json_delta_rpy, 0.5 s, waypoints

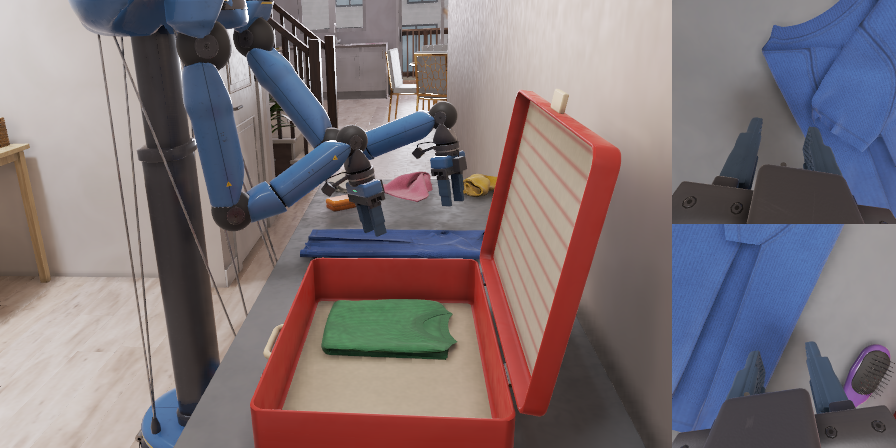R 418 -90 80, 22 0 -98, 56 -82 12, 44. L 619 92 98, 13 -8 -99, -63 -77 -2, 44. Base. Camera 504 -1488 574, -12 94 -32, 99 11 -4

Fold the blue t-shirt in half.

{"right": {"position": {"x": 163.2, "y": -2.5, "z": 15.7}, "rotation": {"roll": -2.4, "pitch": 6.1, "yaw": 32.8}}, "left": {"position": {"x": 40.0, "y": -4.3, "z": 9.7}, "rotation": {"roll": 6.0, "pitch": 3.6, "yaw": -31.6}}}
